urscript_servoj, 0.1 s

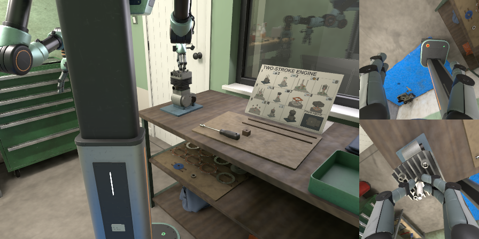R joints 38 -2 60 -2 -97 164, 638 -224 253, 1 1 -100, -96 -30 -1, 14, tips 0 -16 145, 12 14 145, -12 16 146. L joints -30 11 135 11 -103 98, 277 251 240, 0 0 -100, 0 -100 0, 126, tips 0 75 145, 12 -74 147, -12 -74 147. Torso joints 943. Base. Camera -784 -250 540, 92 3 -40, 2 -100 -2
servoj([0.6709, -0.0426, 1.0519, -0.0364, -1.6932, 2.8622]) # right
rq_move(226) # right
set_thumb([0.000, -0.016, 0.145]) # right
set_index([0.012, 0.014, 0.145]) # right
set_middle([-0.012, 0.016, 0.146]) # right
servoj([-0.5192, 0.2006, 2.3527, 0.1882, -1.8001, 1.7168]) # left
rq_move(0) # left
set_thumb([0.000, 0.075, 0.145]) # left
set_index([0.012, -0.074, 0.147]) # left
set_middle([-0.012, -0.074, 0.147]) # left
set_torso([0.943])
set_base([0.000, 0.000, 0.0000])

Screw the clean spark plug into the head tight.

servoj([0.6651, -0.0455, 1.0616, -0.0461, -1.6919, 2.8292]) # right
set_thumb([0.000, -0.015, 0.145]) # right
set_index([0.012, 0.014, 0.146]) # right
set_middle([-0.012, 0.015, 0.146]) # right
servoj([-0.5195, 0.2009, 2.3538, 0.1890, -1.8005, 1.7167]) # left
